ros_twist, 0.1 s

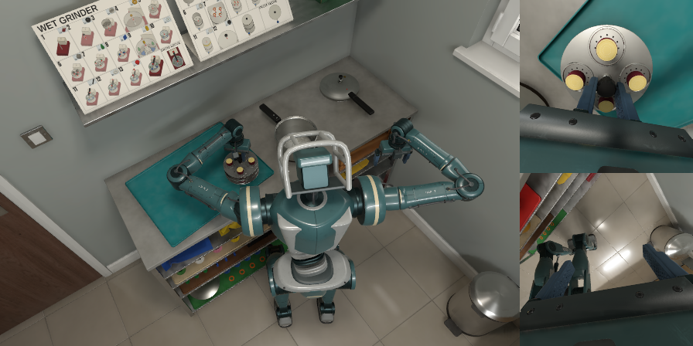R 275 -367 194, 0 0 -100, 0 -100 0, 110. L 429 262 111, -1 0 -100, 27 96 0, 28. Base. Camera -614 140 1498, 57 2 -82, -7 -100 -7

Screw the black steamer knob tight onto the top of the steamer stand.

right_twist: {linear: {x: 0.000, y: 0.000, z: 0.000}, angular: {x: 0.00, y: 0.00, z: 0.00}}
right_gripper: {position: 0.110}
left_twist: {linear: {x: 0.000, y: 0.000, z: 0.000}, angular: {x: 0.01, y: -0.01, z: -0.37}}
left_gripper: {position: 0.000}
cmd_vel: {linear: {x: 0.000, y: 0.000}, angular: {z: 0.00}}
